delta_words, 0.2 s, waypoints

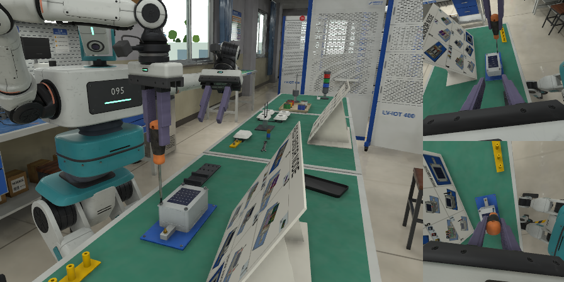R -119 196 667, 0 100 1, -75 0 66, 33. L -3 198 889, -24 71 -67, -94 0 34, 46. Base. Camera 427, 0 29 96, 100 -1 0

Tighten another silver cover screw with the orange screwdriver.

R down 4 cw 24 close 32 L down 1
